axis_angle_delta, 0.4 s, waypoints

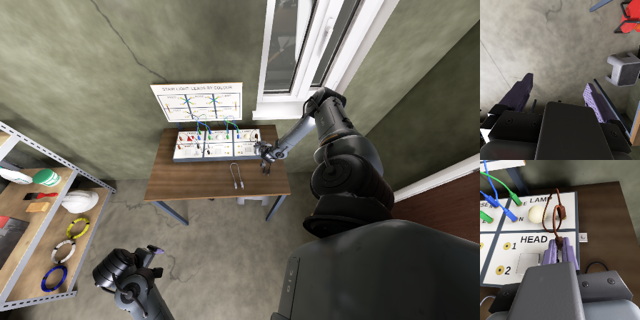R 308 -698 862, 45 -67 -60, -83 -55 -1, 12. L 492 62 951, 0 0 -100, 0 -100 0, 94. Base. Head -69 57. Camera 185 -65 1669, 20 -51 -84, -93 -36 0

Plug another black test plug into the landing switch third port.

right position: 0.0 0.1 -0.2; rotation: 0.80 0.58 0.14 0.5; gripper: 2.7
left position: 0.0 0.1 0.0
base: 0.0 0.0 0.0
head: 0.1 0.0
